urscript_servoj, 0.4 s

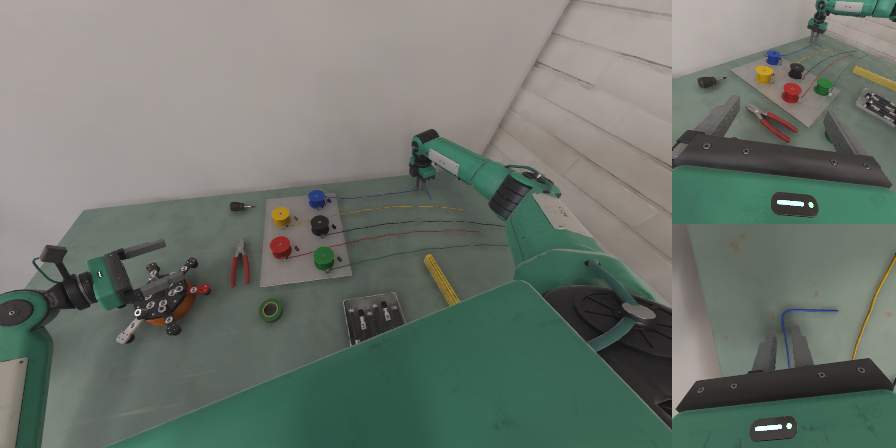R joints 63 48 -68 50 -117 81 94, 689 -599 22, -1 -21 -98, -100 5 0, 20. L joints 1 36 7 118 96 -69 131, 511 248 189, 39 -87 -30, -91 -41 1, 110. Torso joints 655. Base. Head -20 50. Camera 127 -27 641, 60 -22 -77, -34 -94 0
servoj([1.1047, 0.8413, -1.1794, 0.8772, -2.0369, 1.4145, 1.6488]) # right
rq_move(209) # right
servoj([0.0220, 0.6262, 0.1298, 2.0618, 1.6835, -1.2053, 2.2816]) # left
rq_move(0) # left
set_torso([0.655])
set_base([0.000, 0.000, 0.0000])
set_head([-0.3451, 0.8742])

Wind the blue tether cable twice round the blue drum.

servoj([1.0931, 0.8320, -1.1794, 0.8601, -2.0352, 1.3970, 1.6439]) # right
rq_move(255) # right
set_base([0.000, 0.000, -0.0001])
set_head([-0.3430, 0.8746])
